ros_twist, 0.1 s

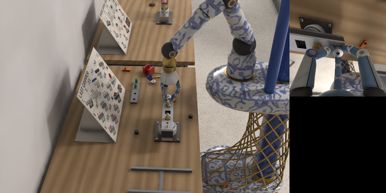R 421 220 987, 0 0 -100, -34 -94 0, 23, tips 0 -19 146, 18 10 147, -16 11 146. Base. Camera 408 1770 2142, 7 -80 -60, -100 -7 -2

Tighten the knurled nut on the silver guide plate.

twist: {linear: {x: 0.000, y: 0.000, z: 0.000}, angular: {x: 0.00, y: -0.01, z: 1.64}}
gripper: {position: 0.025}
thumb: {thumb_x: 0.000, thumb_y: -0.009, thumb_z: 0.002}
index: {index_x: 0.000, index_y: 0.000, index_z: 0.000}
middle: {middle_x: 0.000, middle_y: 0.000, middle_z: 0.000}
cmd_vel: {linear: {x: 0.000, y: 0.000}, angular: {z: 0.00}}
